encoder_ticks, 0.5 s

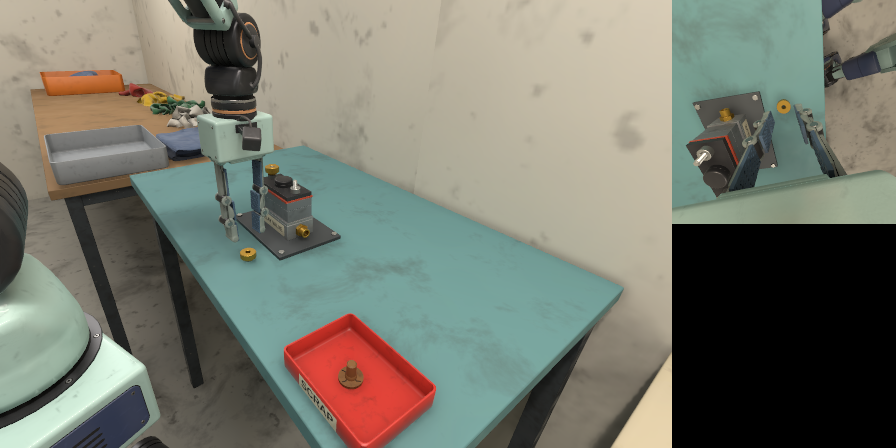R joints 23 9 32 129 -6 44 -63, 372 43 923, -1 0 -100, -97 24 1, 38. Torso joints 307. Base. Camera -9 -376 1220, 75 46 -47, 54 -84 3
2305,2148,2407,3518,1975,2546,1336,38,307,0,0,2048

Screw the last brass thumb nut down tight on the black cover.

2302,2169,2407,3534,1952,2508,1303,38,307,0,0,2048
